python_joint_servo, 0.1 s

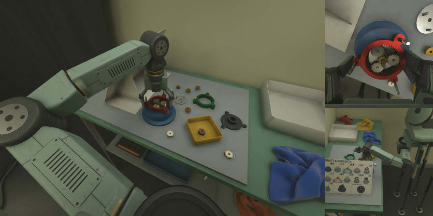R joints -83 104 73 111 70 100 -55, 618 176 74, 0 0 -100, 37 -93 0, 105. Torso joints 577. Base. Head 18 45. Camera 233 25 459, 67 22 -71, 31 -95 0
arm.servo_j([-1.442, 1.821, 1.271, 1.944, 1.221, 1.748, -0.952])
arm.gripper.move(0.105)
torso.move(0.577)
base.move(0.000, 0.000, 0.000)
head.move(0.314, 0.786)

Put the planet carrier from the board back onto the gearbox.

arm.servo_j([-1.443, 1.814, 1.279, 1.951, 1.230, 1.741, -0.954])
arm.gripper.move(0.096)
head.move(0.313, 0.786)
